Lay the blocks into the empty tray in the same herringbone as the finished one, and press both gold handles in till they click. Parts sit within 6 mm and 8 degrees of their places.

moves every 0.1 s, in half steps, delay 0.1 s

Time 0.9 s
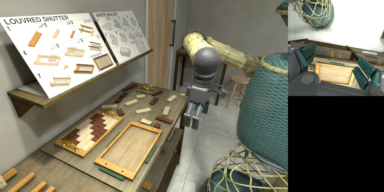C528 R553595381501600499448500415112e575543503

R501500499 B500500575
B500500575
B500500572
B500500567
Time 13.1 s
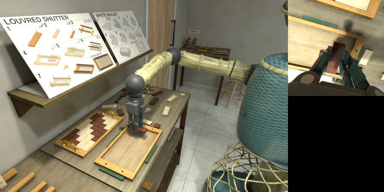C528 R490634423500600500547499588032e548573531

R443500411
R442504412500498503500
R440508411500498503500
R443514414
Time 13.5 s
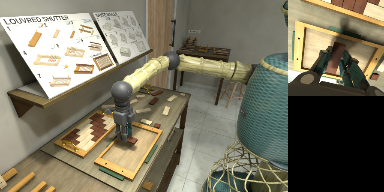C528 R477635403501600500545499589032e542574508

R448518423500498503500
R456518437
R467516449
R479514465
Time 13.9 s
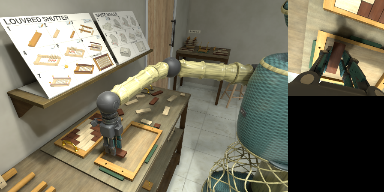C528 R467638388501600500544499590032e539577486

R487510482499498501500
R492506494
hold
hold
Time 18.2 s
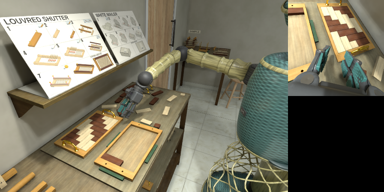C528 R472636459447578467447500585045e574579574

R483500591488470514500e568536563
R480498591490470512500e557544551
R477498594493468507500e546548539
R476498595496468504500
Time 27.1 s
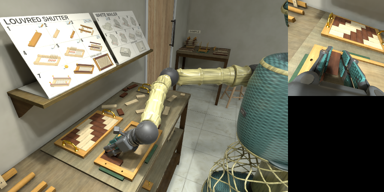C528 R466642392433567532544501590032e539594489

hold
hold
R501490513
R499474531
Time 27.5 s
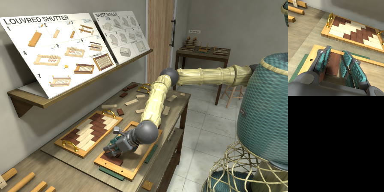C528 R466642392433567532544501590040e539594489

R498460554500502500500
R498456572
R500460589500504500500
R498468602e514486593
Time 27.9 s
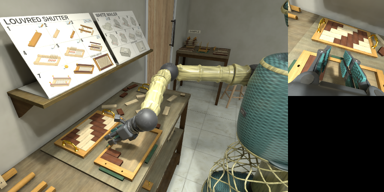C528 R466633405433567533545501589040e539589499

R498476607500504500500e517496593
R498486610e523496593
R498492607501504499500
R498498610501504499500
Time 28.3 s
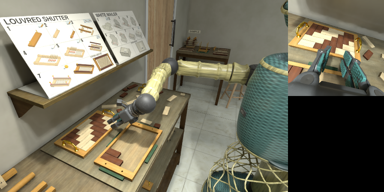C528 R465629428434567534547501588040e543587519

R495496610500504500500
R498502610500504500500
R498500607500504500500
R498498607500504500500e539502578
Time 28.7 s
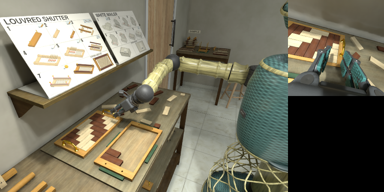C528 R465629452435567536549501587040e550586539

R498498607501504499500e541504574
R498500607501504499500e545504576
R498502607500504500500
R498500607500504500500
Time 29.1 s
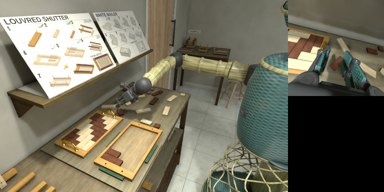C528 R464629476436567538551500586040e559587556

R499502606500504500500
R498498605
R498498605500504500500e554506562
R498498610
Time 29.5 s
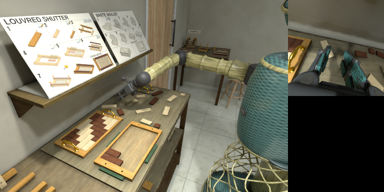C528 R464629499437567539553501585040e570586571

R498500610501504499500
R499500609501504499500
R498500605500504500500
R498498607e556504546
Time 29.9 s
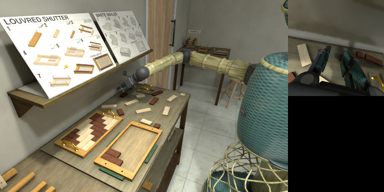C528 R463629523438567541556500583040e582586583

R499502609500504500500e551512541
R499512609
R497522600
R499534593500502500500
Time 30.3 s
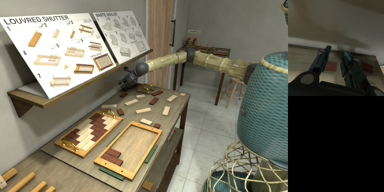C528 R462631546439567542557500582040e593588592

R499534576500504500500
R500536559
R501530537
R500520521
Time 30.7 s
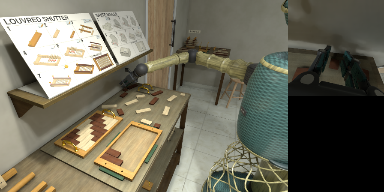C528 R462639562440567543559500581040e600590596

R500510508
hold
hold
hold
R499498496
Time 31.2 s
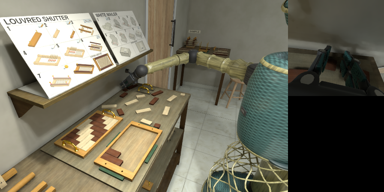C528 R462641564440567544559500581040e601591597

R499500496
R503506494
R505510493501498501500
R503514494
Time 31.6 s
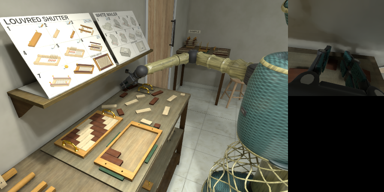C528 R462642563440567544559500581040e601591597

R500514497500498500500
R500510497
R500506497
hold
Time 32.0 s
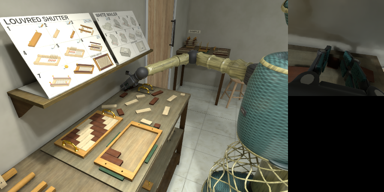C528 R462645562439567543558500582040e601592597

R500500500
R501500501
hold
hold
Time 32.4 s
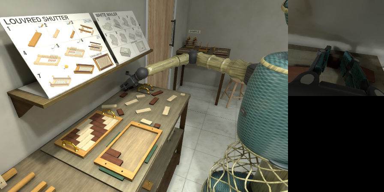C528 R463645563439567543558500582040e601592597

R500498500500500500460
hold
hold
hold
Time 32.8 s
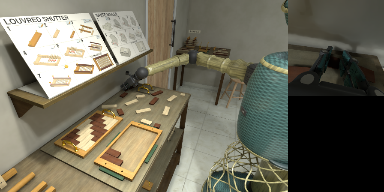C528 R463645563439567543558500582032e602592597

R502490496
R502466490
R501446480
R502438460
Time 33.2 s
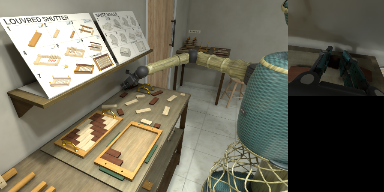C528 R463641562439567543558500582032e602591597

R500442438
R500452416501498499500e467484479
R503464402501496499500e457492471
R503478394
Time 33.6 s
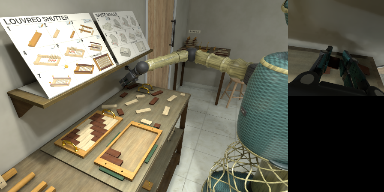C528 R463629547439567542557500582032e597586594

R501488394500498500500
R501496391500496500500
R502498393
R502498393500496500500e446504452
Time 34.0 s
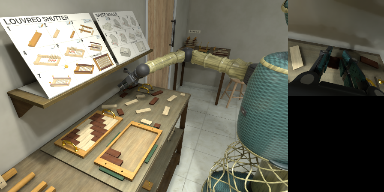C528 R463627524438567541555500584032e586585586

R502500393
R502500393499496501500
R502500393
R502498393500496500500
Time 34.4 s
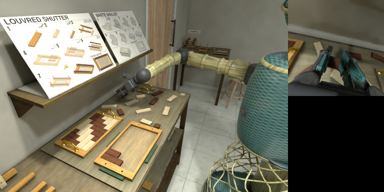C528 R464627501437567539553500585032e575585576

R502500393e446500435
R502500393500496500500e449506435
R502500393
R503500394500496500500
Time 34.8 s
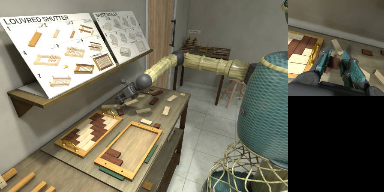C528 R464627478436567538551500586032e563585562

R503502394
R502498395500496500500
R503498394
R503500394500496500500e463508420
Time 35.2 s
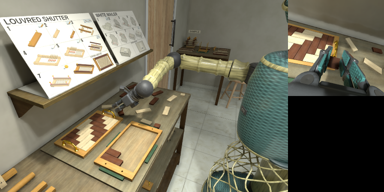C528 R465627455435567536549500587032e553584546

R502500393
R502500393500496500500
R502500393
R503510394499496501500
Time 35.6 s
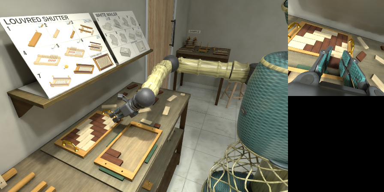C528 R466627432434567535547500588032e545585527

R503522400499496501500
R501530407500496500500
R502534419
R501536436
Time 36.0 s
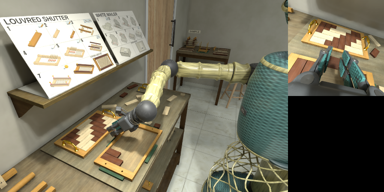C528 R466632411434567534545500589032e540587508

R503532456499498501500
R503522476
R501512489
hold
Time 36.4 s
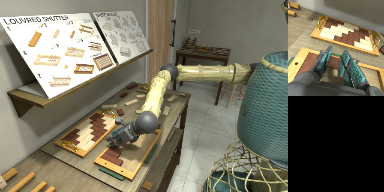C528 R467638402433567533544500590032e539590499

R500502500
hold
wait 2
R501508501
R501516501
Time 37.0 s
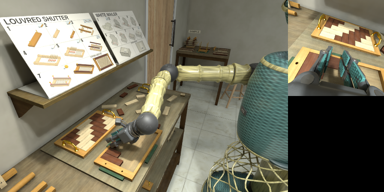C528 R466639402433567533544500590032e539591499

R496516498
R493508495
hold
hold
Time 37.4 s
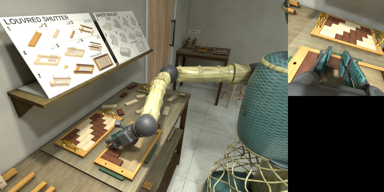C528 R466642402433567533544500590032e539592498

R500500500
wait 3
R500500497500500500513
hold
hold
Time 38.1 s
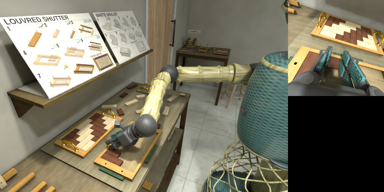C528 R466642402433567533544500590038e539592498

hold
R498490510500498500500
R495474527499496499500e503490533
R489460550499492499500e507482561
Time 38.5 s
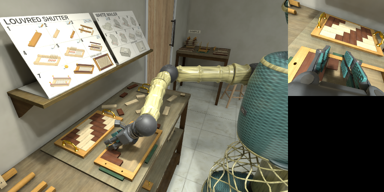C528 R465640403433567532543500590045e539592498

R483456573499488499500e513478583
R479458587500484497500e520478599
R477472597499482496500e525486604
R474480602499482496500
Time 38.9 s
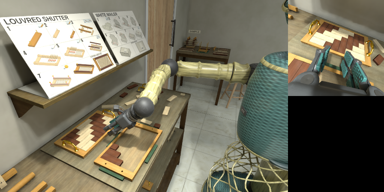C528 R462632419431568525534500594045e542588515

R474486605500484497500
R475492604500482497500
R477496605499482496500
R477498605499482496500e548508597
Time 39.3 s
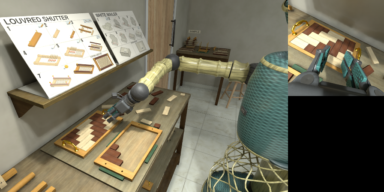C528 R456629441430570515521500598045e549585537

R477500605500482497500
R475502604500484497500
R474500602500484497500
R477502602500482497500
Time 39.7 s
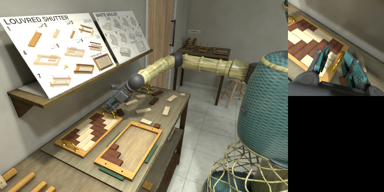C528 R451629464431572506508500600045e560586557

R477512602500482497500e551512565
R477522599500482497500e545522559
R479532590500484497500
R481534574499488499500
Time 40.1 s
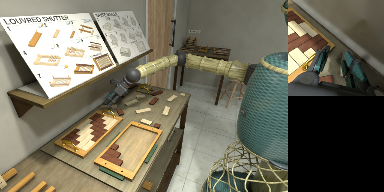C528 R445633486432573497495500600045e570588570

R489544553500490497500
R491532538
R495520521500496500500
R500510508
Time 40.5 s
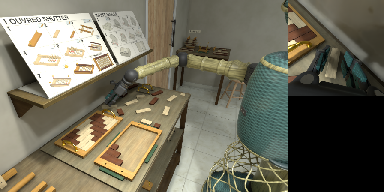C528 R443640497433574492489500599045e575591576

hold
hold
R499500496
hold
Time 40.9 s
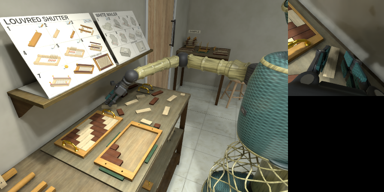C528 R443641498433574492488500599045e576592577

hold
hold
R502504496
R502508493
R502512493
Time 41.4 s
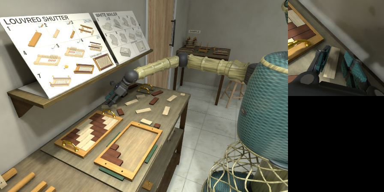C528 R443642497433574492488500599045e575592577

R500512497
R501512499
R500508500
hold
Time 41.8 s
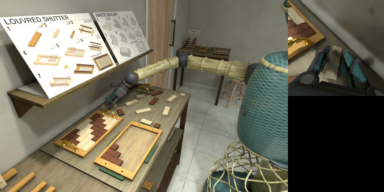C528 R443644497433574492488500599045e575593576

hold
hold
R501498501500500500460
R501500501500500500460
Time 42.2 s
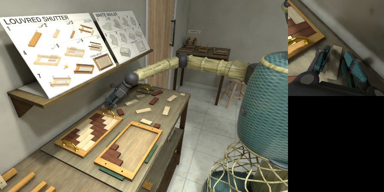C528 R443645497433574492488500599044e575593576

R500500500500500500461
hold
R502486496
R506462492500498500500
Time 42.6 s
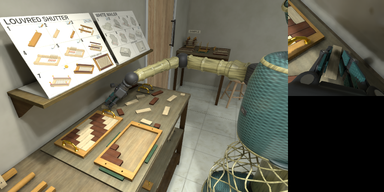C528 R443645497433574492488500599032e575593576

R514442477500494500500e500478503
R526438460500488500500e500480503
R537446442501482499500
R546456426500476500500
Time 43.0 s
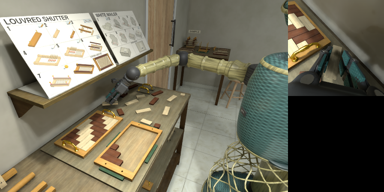C528 R447633491434574488482500598032e576589577

R552472409500472500500
R551480407500470500500e493494493
R548490407499470499500e489500488
R544498411499470499500e487502485
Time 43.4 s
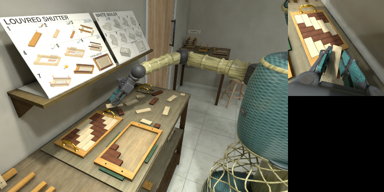C528 R458627472438574475462499593032e575586576

R542500413500470500500e482502481
R538498414500470500500e480502478
R536500415500470500500e480504478
R531500418499470499500e473506473
